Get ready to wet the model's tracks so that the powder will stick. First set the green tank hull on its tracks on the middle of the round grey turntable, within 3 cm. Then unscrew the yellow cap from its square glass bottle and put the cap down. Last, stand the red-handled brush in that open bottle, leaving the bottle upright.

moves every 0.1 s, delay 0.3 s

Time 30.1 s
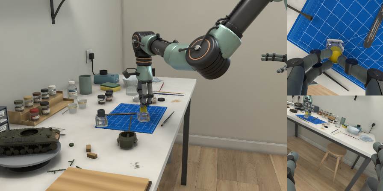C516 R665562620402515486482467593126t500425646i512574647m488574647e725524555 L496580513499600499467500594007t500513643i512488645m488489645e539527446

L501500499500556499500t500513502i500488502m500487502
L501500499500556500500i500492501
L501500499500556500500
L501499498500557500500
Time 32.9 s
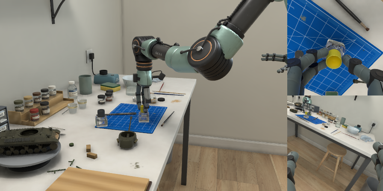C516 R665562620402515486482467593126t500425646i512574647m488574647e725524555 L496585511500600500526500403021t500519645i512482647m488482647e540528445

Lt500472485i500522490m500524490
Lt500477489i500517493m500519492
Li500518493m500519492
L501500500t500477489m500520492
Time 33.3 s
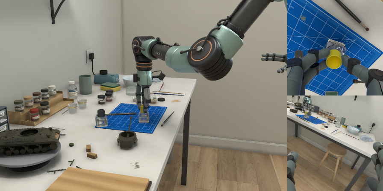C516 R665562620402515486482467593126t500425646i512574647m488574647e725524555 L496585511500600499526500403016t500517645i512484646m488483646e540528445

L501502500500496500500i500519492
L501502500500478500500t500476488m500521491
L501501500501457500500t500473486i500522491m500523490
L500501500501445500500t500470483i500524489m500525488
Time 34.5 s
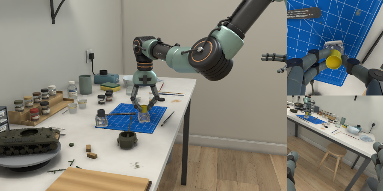C516 R665563620402515486482467593126t500425646i512574647m488574647e725524555 L496585512499600500598501518015t500516644i512484646m488484646e541528446

L500502499501444500500
L500501499500443500500
L500502499500443499500
L500502499501443500500
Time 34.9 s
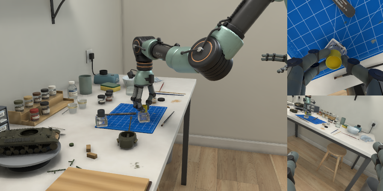C516 R666562620402515486482467593126t500425646i512574647m488574647e725524555 L496585513499600500555501584015t500516644i512484646m488484646e541528446

L500501499501445500500
L500497499500464500500
L500492499
L501484499
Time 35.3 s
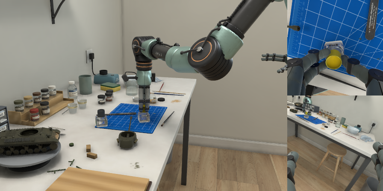C516 R666563620402515486482467593126t500425646i512574647m488574647e725524555 L496585513499600500478500598015t500516644i512484646m488484646e541528447

L501480499
L501484499
hold
hold
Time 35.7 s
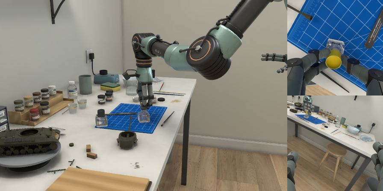C516 R665562620402515486482467593126t500425646i512574647m488574647e725524555 L496580513499600499467500594015t500516644i512484646m488484646e539527446

hold
hold
L502499508500507500500
L504499519500515500500
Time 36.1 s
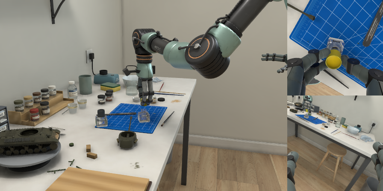C516 R665562620402515486482467593126t500425646i512574647m488574647e725524555 L496578513499600499467500594015t500516644i512484646m488484646e538526446

L508499533500523500500
L509501540500530500500
L509507540501533500500
L508515531500531500500
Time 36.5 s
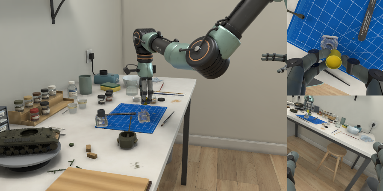C516 R665562620402515486482467593126t500425646i512574647m488574647e725524555 L497578520500600499485500599015t500516644i512484646m488484646e541529454

L506523522500528501500
L504527516501525501500
L503526511501522500500
L502519508501517500500
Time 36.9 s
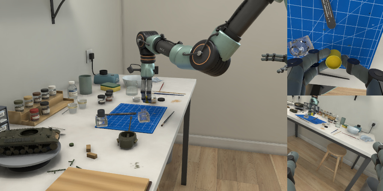C516 R665563620402515486482467593126t500425646i512574647m488574647e725524555 L501584534500600500528501596015t500516644i512484646m488484646e547531469

L501510504500509501500
hold
hold
L500499498
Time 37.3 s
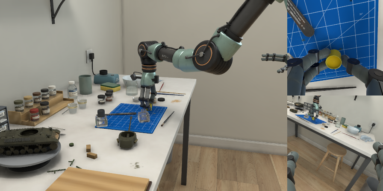C516 R665563620402515486482467593126t500425646i512574647m488574647e725524554 L502593538500600500551500586015t500516644i512484646m488484646e549532474

L500499498501500500500
hold
L500500499
L500502499
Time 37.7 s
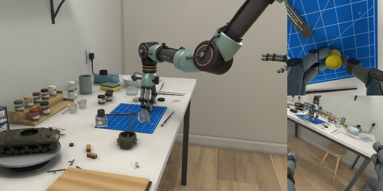C516 R666562620402515486482467593126t500425646i512574647m488574647e725524554 L502593538499600500551500586015t500516644i512484646m488484646e550532473

L500504499
L500504499
L500504500
L500504500
